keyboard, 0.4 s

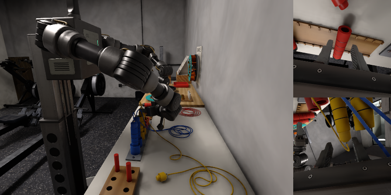R -9 305 873, -55 24 80, -83 0 -56, 46. L 50 404 1235, -33 94 5, -15 0 -99, 42. Base. Camera 474, -1 26 96, 100 2 0

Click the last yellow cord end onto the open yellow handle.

R> d57 r9 s46 k15 e16 l7
